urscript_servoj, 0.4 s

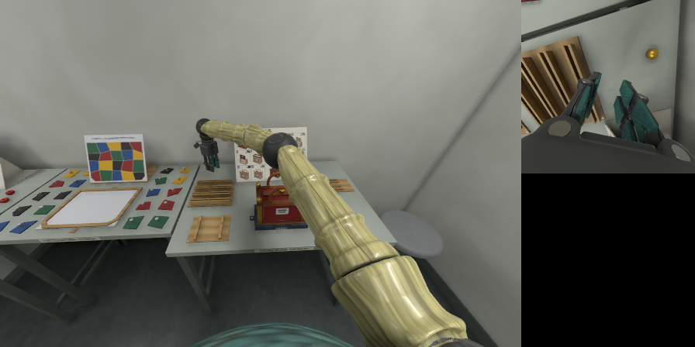R joints 96 2 68 39 -69 -83 -13, 1002 28 88, -2 0 -100, 73 -68 -1, 34. Torso joints 603. Base. Camera 135 -22 646, 78 -21 -59, -26 -97 0
servoj([1.6820, 0.0430, 1.1920, 0.6799, -1.1962, -1.4402, -0.2305])
rq_move(177)
set_torso([0.603])
set_base([0.000, 0.000, 0.0000])

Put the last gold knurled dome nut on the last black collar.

servoj([1.6304, -0.0068, 1.1768, 0.5846, -1.2091, -1.4125, -0.4949])
set_base([0.000, 0.000, 0.0002])
